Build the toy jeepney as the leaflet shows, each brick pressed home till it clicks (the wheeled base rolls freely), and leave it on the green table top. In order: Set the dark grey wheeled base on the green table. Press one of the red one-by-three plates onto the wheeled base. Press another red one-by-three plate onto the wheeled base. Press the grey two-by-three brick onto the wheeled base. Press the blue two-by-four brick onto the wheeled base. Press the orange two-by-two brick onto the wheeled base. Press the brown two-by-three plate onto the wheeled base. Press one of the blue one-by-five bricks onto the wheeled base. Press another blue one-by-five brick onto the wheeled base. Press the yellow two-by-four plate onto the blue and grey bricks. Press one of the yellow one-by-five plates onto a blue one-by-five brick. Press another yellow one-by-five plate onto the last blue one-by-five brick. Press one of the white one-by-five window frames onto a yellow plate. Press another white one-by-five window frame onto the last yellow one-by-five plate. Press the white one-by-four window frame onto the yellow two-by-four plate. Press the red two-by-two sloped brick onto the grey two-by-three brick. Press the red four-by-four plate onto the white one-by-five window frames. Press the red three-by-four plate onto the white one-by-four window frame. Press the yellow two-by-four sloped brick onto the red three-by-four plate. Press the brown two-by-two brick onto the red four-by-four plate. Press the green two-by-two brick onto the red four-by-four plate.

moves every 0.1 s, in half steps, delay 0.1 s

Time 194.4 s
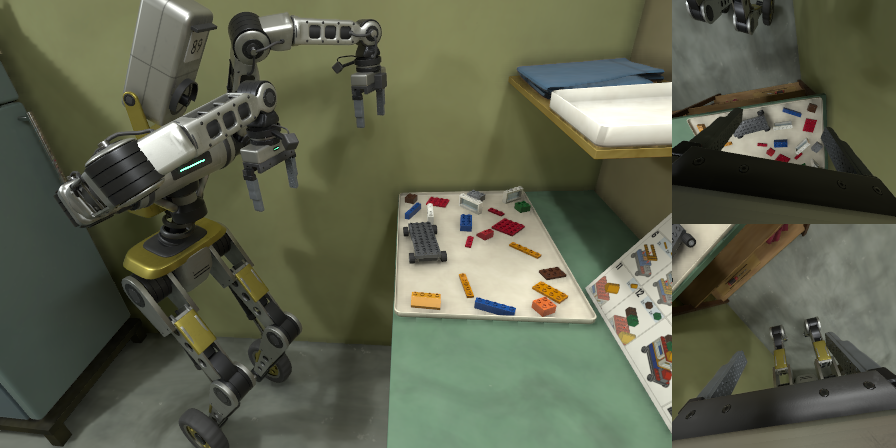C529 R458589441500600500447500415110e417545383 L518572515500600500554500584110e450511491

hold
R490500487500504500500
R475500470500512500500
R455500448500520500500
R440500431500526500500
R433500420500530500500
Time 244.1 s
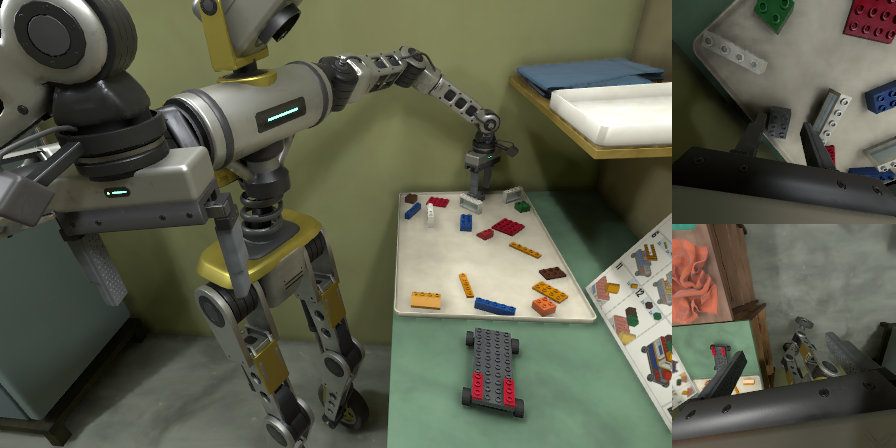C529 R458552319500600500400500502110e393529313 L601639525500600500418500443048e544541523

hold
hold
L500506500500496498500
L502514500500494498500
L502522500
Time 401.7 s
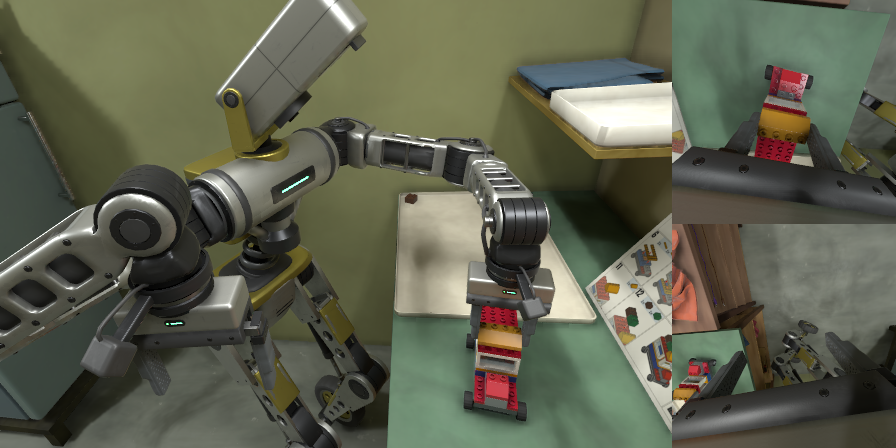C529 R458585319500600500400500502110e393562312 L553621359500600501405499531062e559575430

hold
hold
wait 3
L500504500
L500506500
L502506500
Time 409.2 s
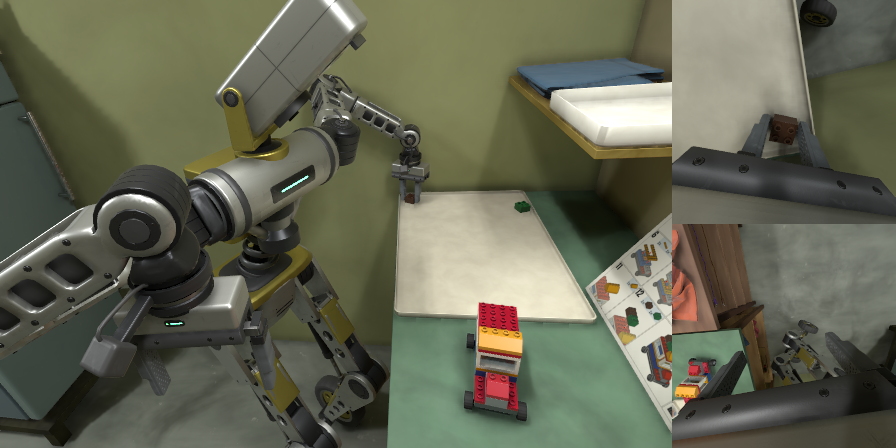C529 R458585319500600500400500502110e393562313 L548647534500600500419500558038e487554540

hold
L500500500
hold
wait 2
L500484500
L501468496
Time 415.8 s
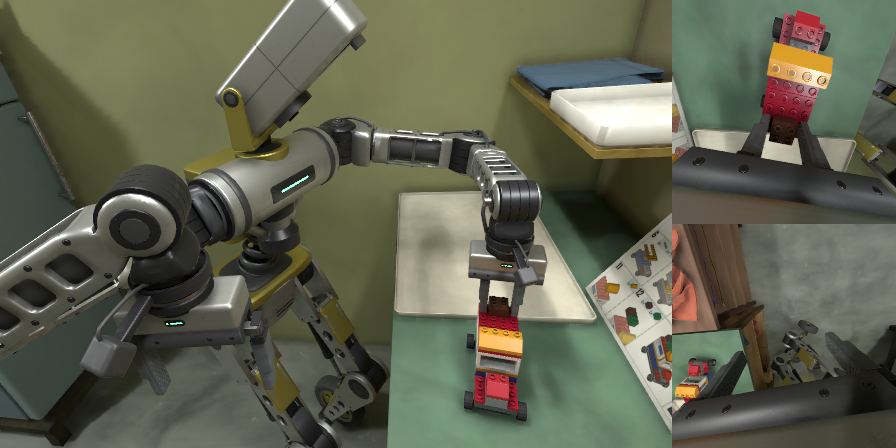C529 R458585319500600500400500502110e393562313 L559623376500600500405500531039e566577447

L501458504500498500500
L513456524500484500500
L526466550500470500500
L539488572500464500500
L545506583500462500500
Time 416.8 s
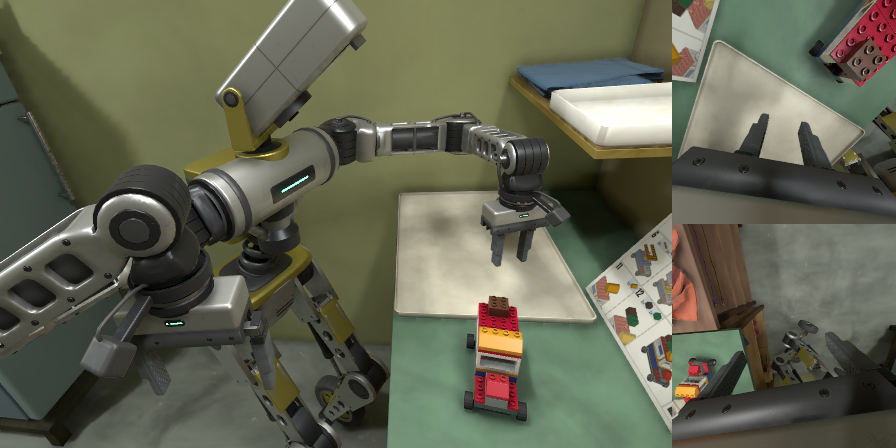C529 R458585319500600500400500502110e393562313 L575618406500600500402500482042e569575475

L546520587500462500500
L546518587500462500500
L545520585500464500500
L545522585502464500500
L546526587502462500500
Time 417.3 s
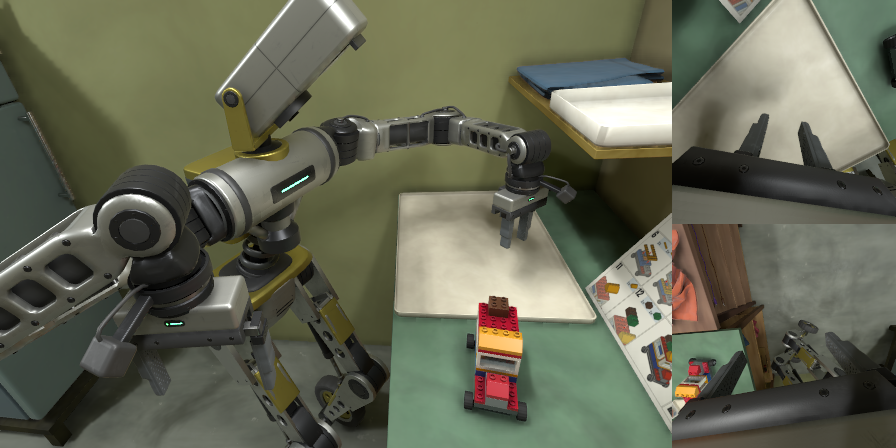C529 R458585319500600500400500502110e393562313 L588624429500600500414500450042e563576495

L546532587500462500500
L545538585500464500500
L545530585500464500500
L545516585500462498500
L544504587500462498500
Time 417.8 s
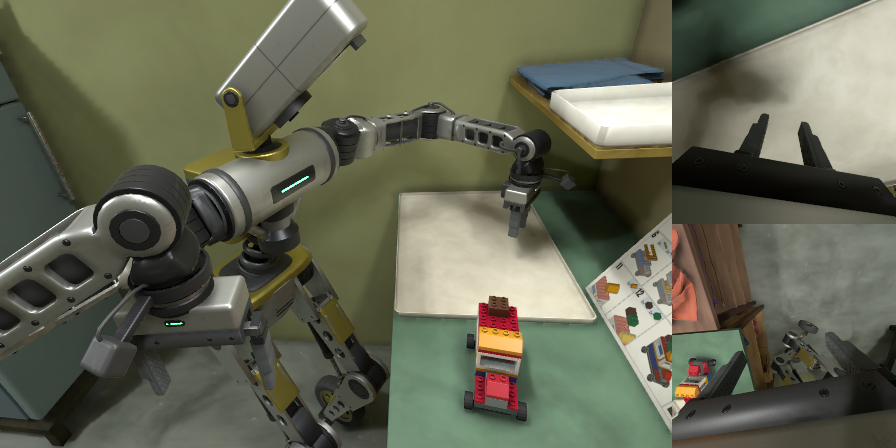C529 R458585319500600500400500502110e393562313 L599631450499600500433499425042e556575508

L544502585502464500500
L545506585502464500500
L545512585500462500500
L546516587500462500500
L546520587500462500500
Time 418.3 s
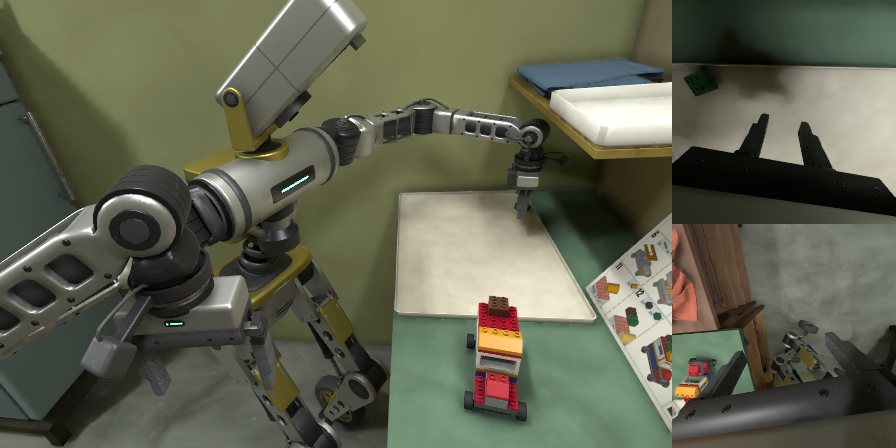C529 R458585319500600500400500502110e393562313 L612633476500600500467500406042e552574515

L545520585502464500500
L545518583502464500500
L542516577500464498500
L536516568500464498500e513502483
L529512551502466500500
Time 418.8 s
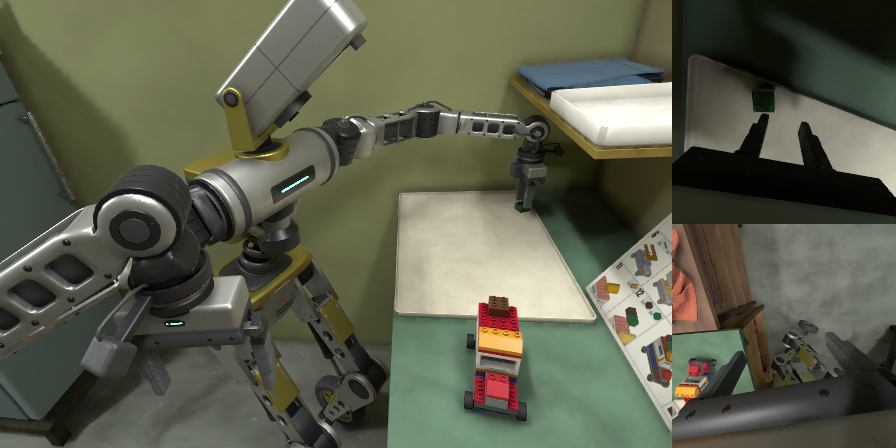C529 R458585319500600500400500502110e393562313 L623638496500600500497500400042e553575513

L521508535502472500500
L510504518500484500500
hold
hold
hold
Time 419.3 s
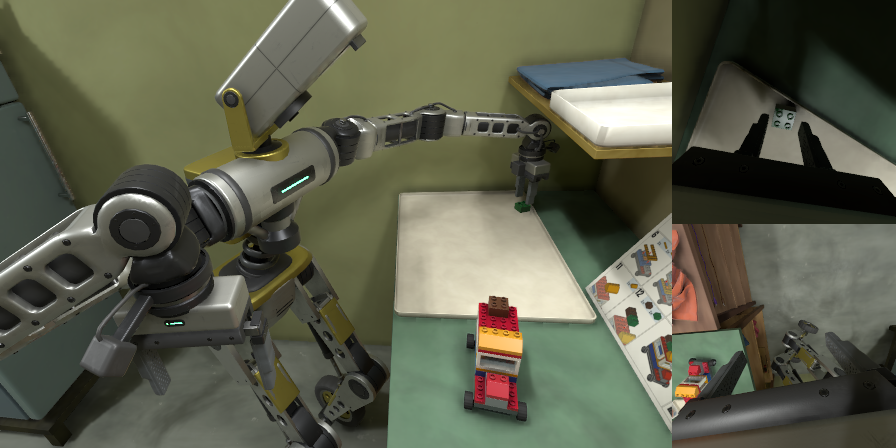C529 R458585319500600500400500502110e393562312 L627640504500600499518500402042e556576509

L498510500502498500506
L496522499
L498530498
L500530500
L500524500
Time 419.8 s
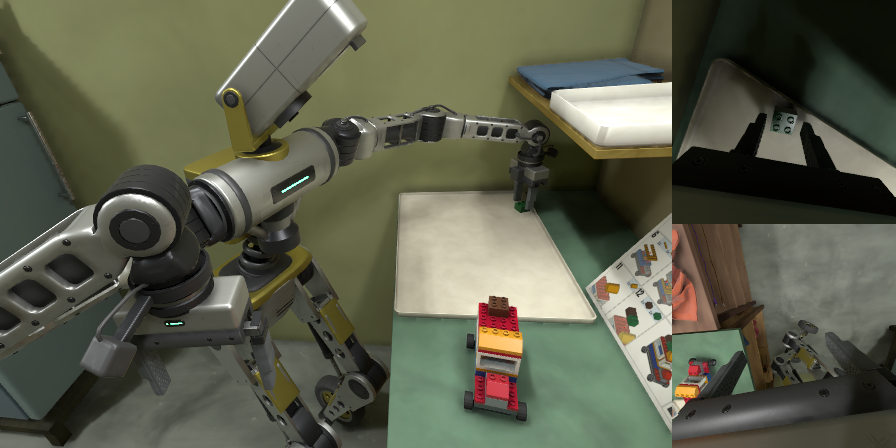C529 R458585319500600500400500502110e393562312 L627645504500600500519500402048e556577509

L500514500
L500506500
hold
hold
L500500500500500500460
L500500500500500500460
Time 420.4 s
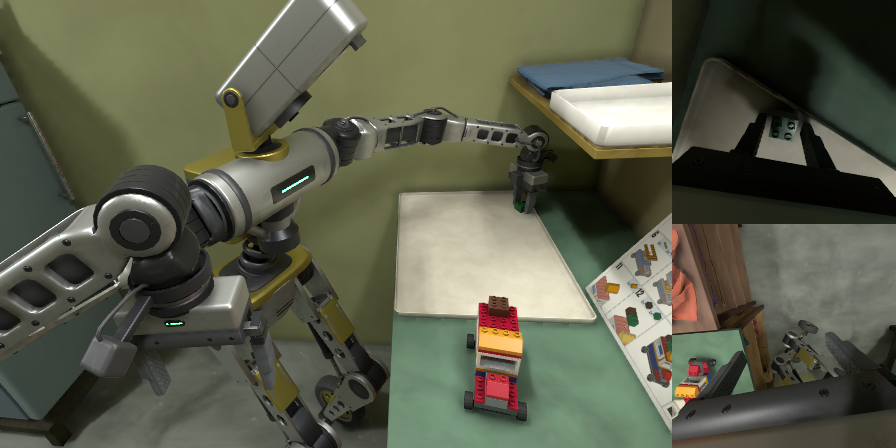C529 R458585319500600500400500502110e393562312 L627647504500600500518500402048e556578508

L500500500500500500460
L500500500500500500490
L500500500500500500490
L500500500500500500490
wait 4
L500482500
L497466496500502500500
L487452478500516500500
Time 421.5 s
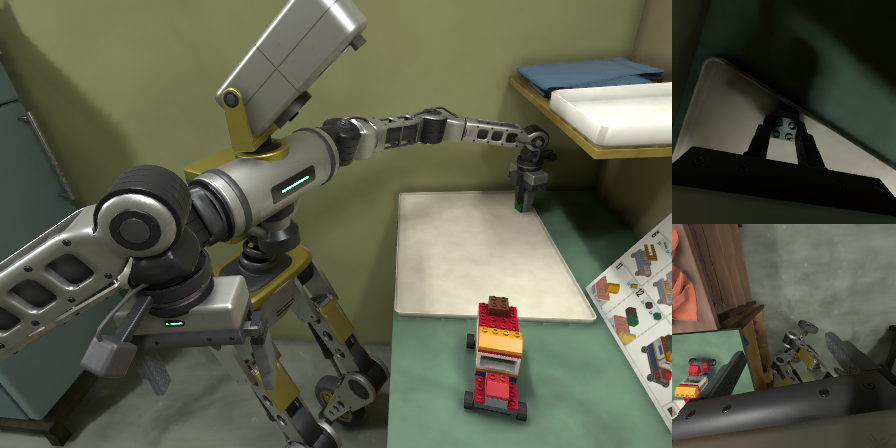C529 R458585319500600500400500502110e393562312 L627646504500600500518500402030e556578508

L476450452500530500500
L464456430500536500500
L456468415498538500500
L453478409498538502500
L451482408500538502500
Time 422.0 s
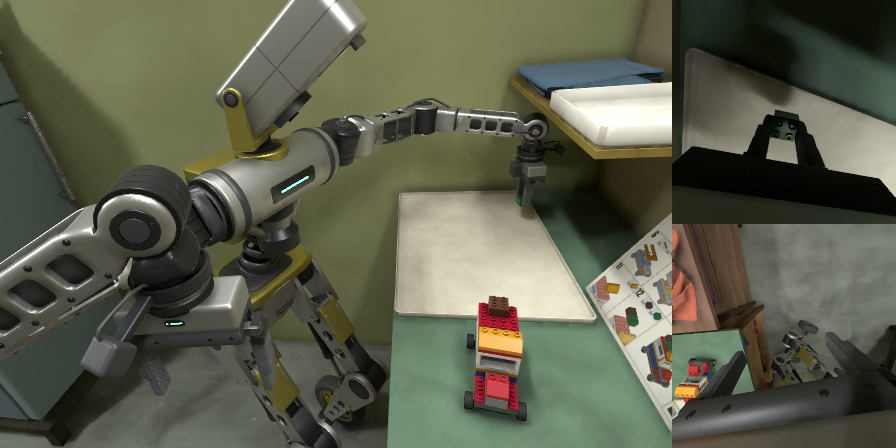C529 R458585319500600500400500502110e393562312 L621635493501600501497501400030e552573515

L451488408500538500500
L451494408498538500500
L453498407498536502500
L453500407500536502500
L453500405500538500500
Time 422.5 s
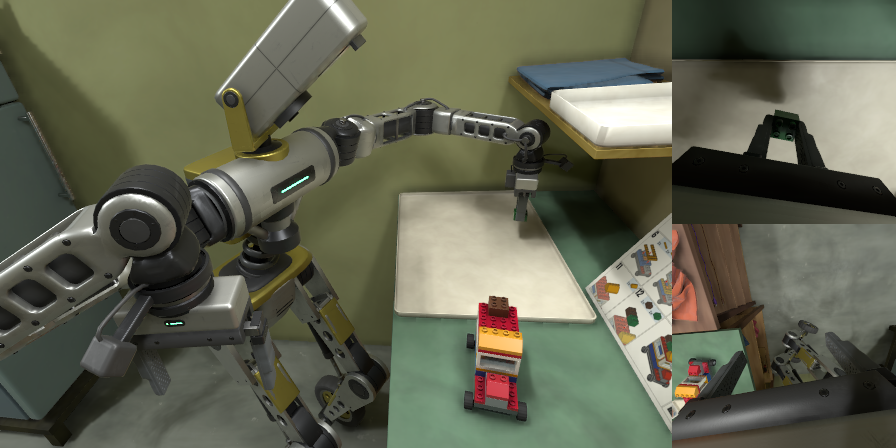C529 R458585319500600500400500502110e393562312 L607632465500600500459500409030e553574513

L453496407498538500500e524502467
L453482407498538500500
L453464407500538500500
L451454408500536500500
L453454407500536502500
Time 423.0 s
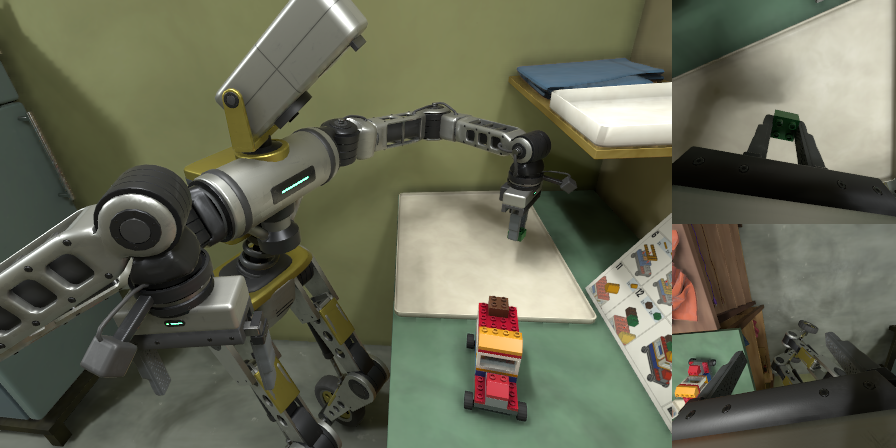C529 R458585319500600500400500502110e394562312 L594628440501600500430500429030e559575504

L453464409500538502500
L453476407500538500500
L451480408500536500500
L451480408500538500500
L453482407498538500500
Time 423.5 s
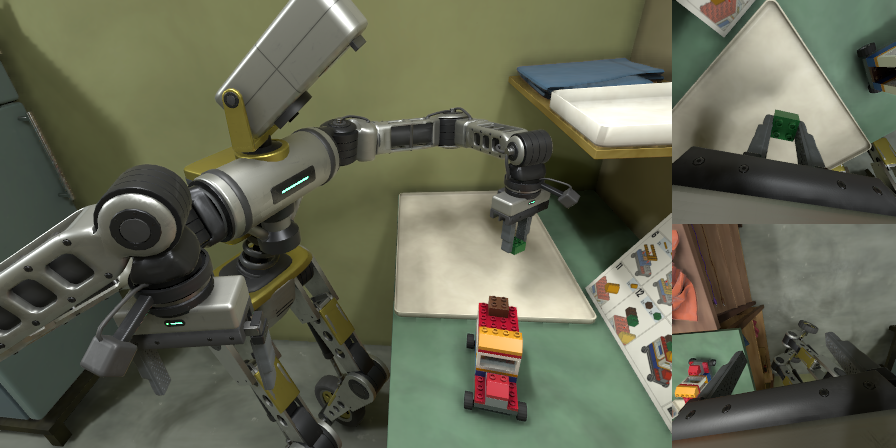C529 R458585319500600500400500502110e394562312 L581619416500600501410500457030e567575485

L453482407498536500500
L453482409500536500500
L453482407500538500500
L453484407500538500500
L453484409498538500500
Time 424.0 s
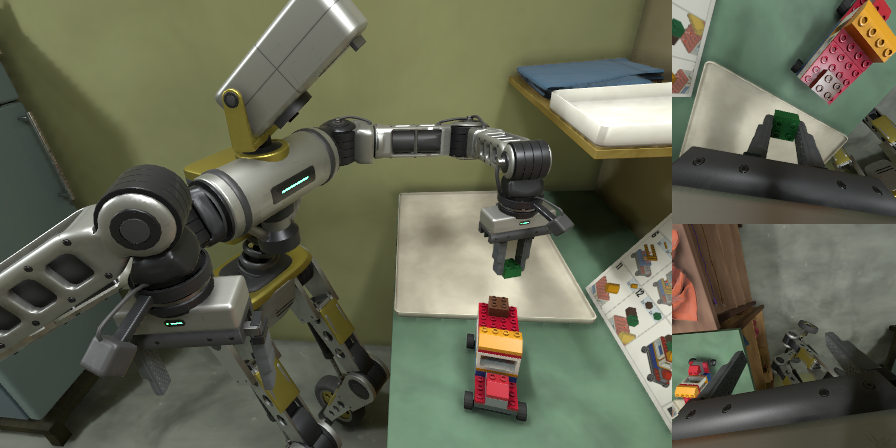C529 R458585319500600500400500502110e394562312 L568614391500600500400500491030e569574461

L455492415498538500500
L461502426500536500500
L476516450500532500500
L489524474498528500500
L496520493498516500500
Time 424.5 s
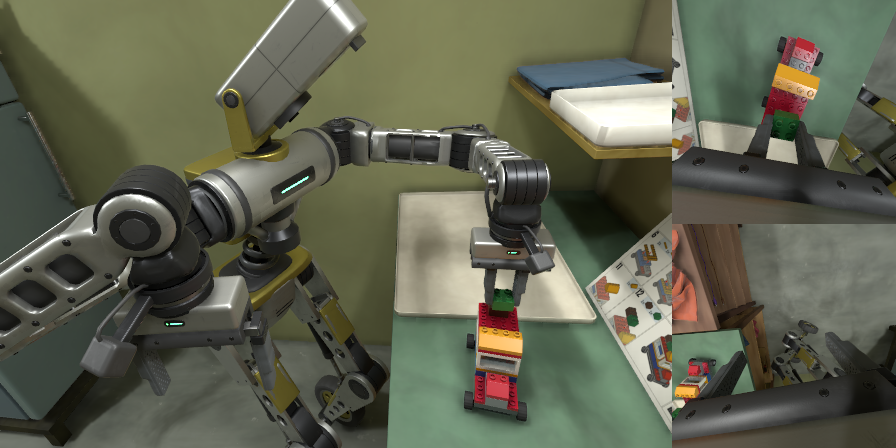C529 R458585319500600500400500502110e394562312 L557613370500600501403500524030e564572440

hold
L500500500
L500500500500500500500
hold
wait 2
L500512502
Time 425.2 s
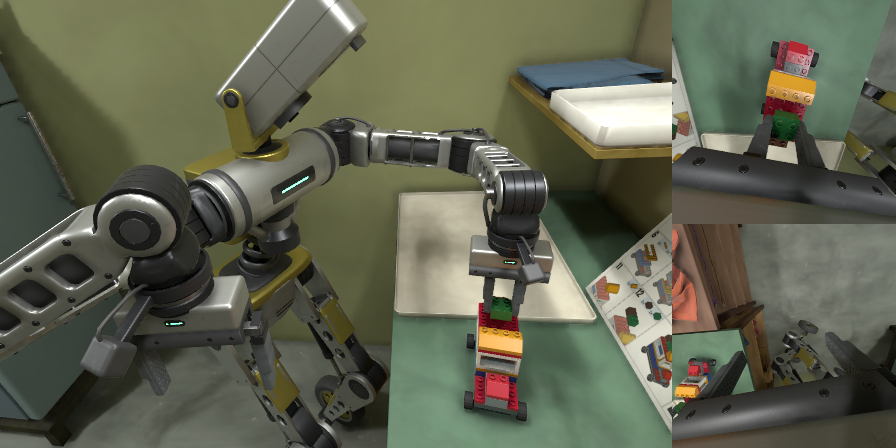C529 R458585319500600500400500502110e393562312 L557616369500600500405500532030e564573440

L500522502
L500526502
L501522504
L501514504
L500510502
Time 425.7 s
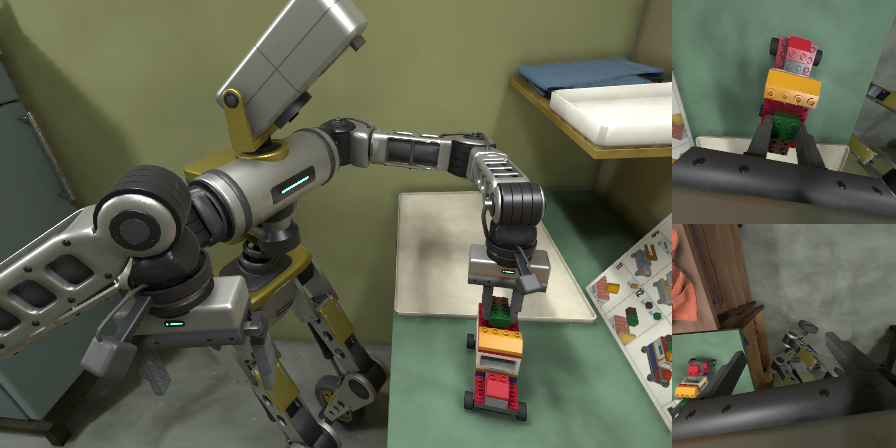C529 R458585319500600500400500502110e393562312 L557621370500600500405500531030e564576441

L502506500
L504504497
L502516498
L496528501
L496528503
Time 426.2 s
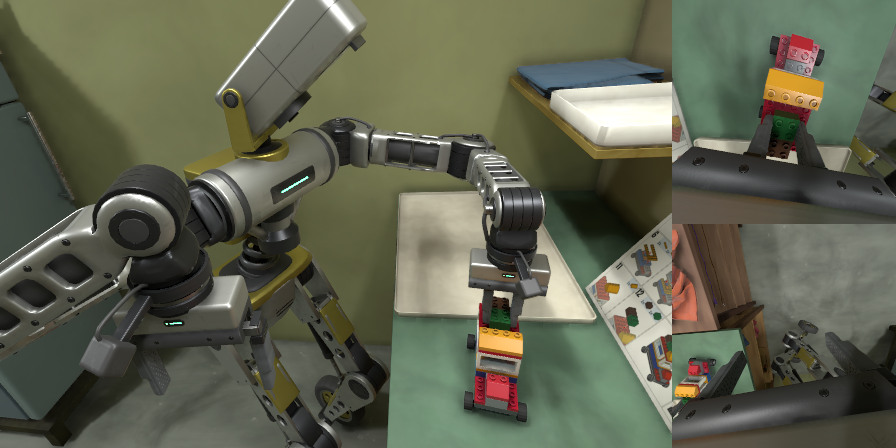C529 R458585319500600500400500502110e393562312 L557623370500600499405500532030e564577441

L496524503
L498514502
L498504502
L498502502
hold
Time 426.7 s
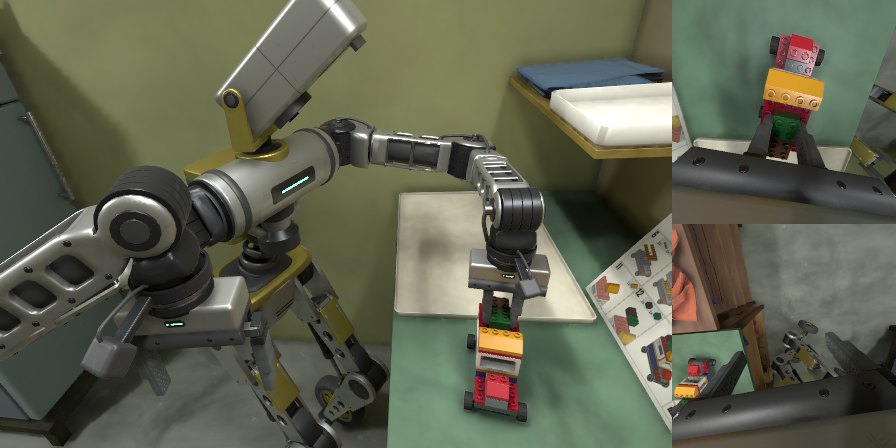C529 R458585319500600500400500502110e393562312 L557623370500600500405500531030e564577441

hold
hold
L500502500500500500510
L500502500500500500509
hold
hold
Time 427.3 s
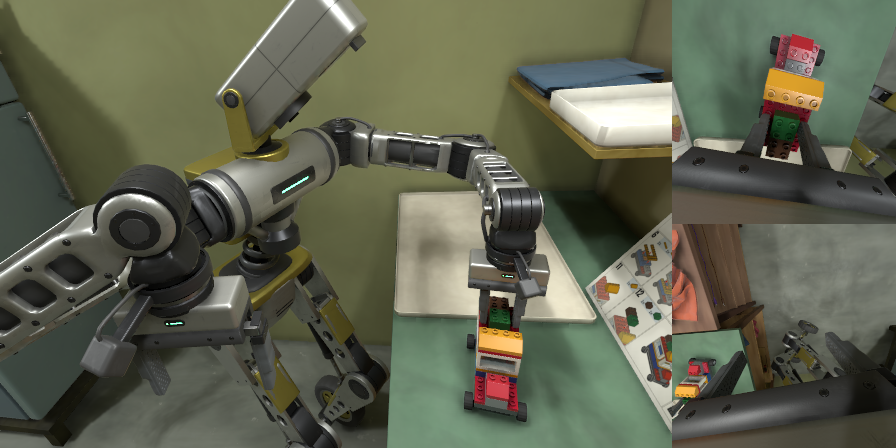C529 R458585319500600500400500502110e393562312 L557623370500600500405500531039e564577441

L500498500
L500480500
L498456500500500500540
L497430505500500500540
Re500498500 L494416511500500500540e503444504
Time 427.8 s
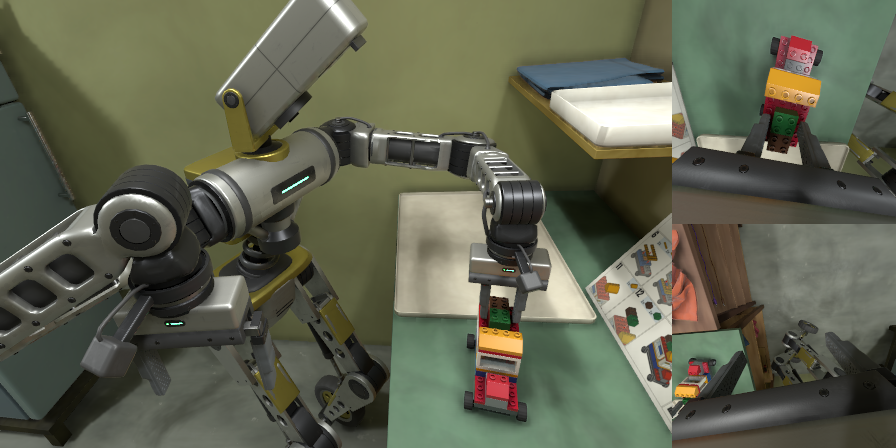C529 R458585319500600500400500502110e393562312 L557618370500600500405500531045e564575441

L487416519500500500514e504430511
L485426525e504430522
L485446525e502448520
L487466519e499462516
L494484509
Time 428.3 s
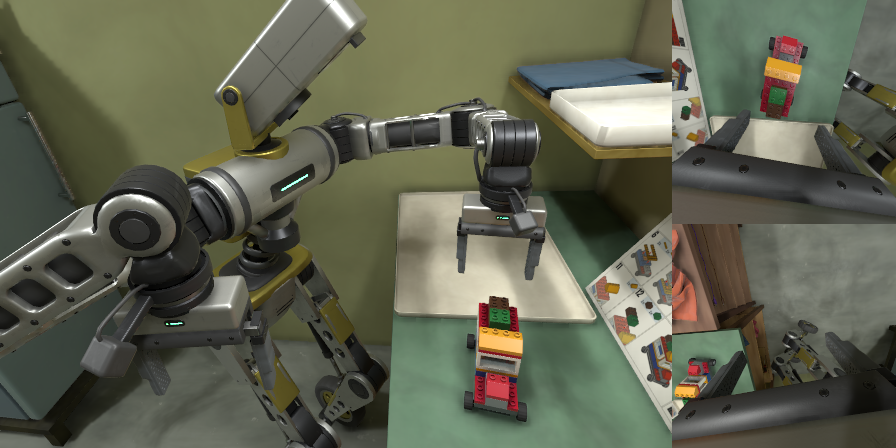C529 R458585319500600500400500502110e393561313 L554599375500600499405500531090e565559445

hold
hold
L500502500
hold
hold
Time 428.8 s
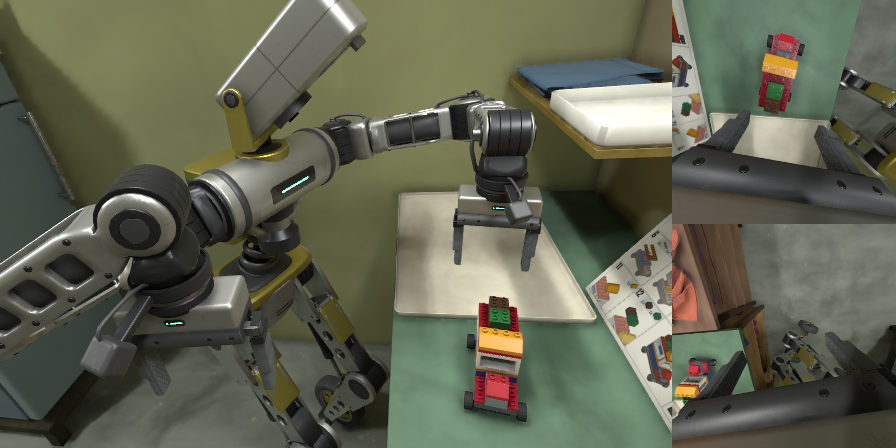C529 R458585319500600500400500502110e394562312 L553597376500600500405500531090e565557446

hold
hold
hold
hold
